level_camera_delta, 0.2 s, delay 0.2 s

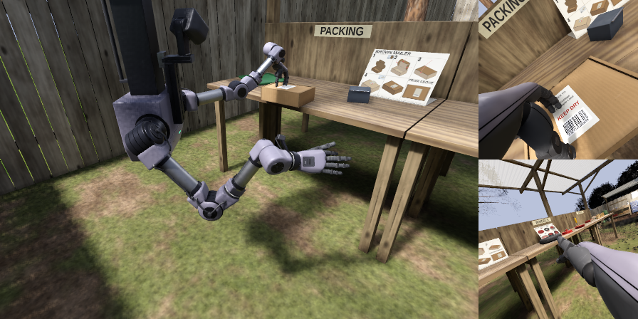R 283 464 849, 48 47 74, 88 -25 -41, 5, tips 56 104 74, 26 102 126, 5 147 108, -20 142 100, -44 121 87. L 249 377 1658, -6 100 -6, -70 -8 -71, 69, tips 16 -5 125, 24 -88 126, 5 -89 126, -11 -40 66, -27 -38 59. Base. Camera 1332, -1 48 88, 100 3 0

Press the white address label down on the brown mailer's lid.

R500500500500500500499t500500500i500500500m500499500r500501500l500501499 L496482497530498471499t500500500i500500500m500500500r500500500l500500500
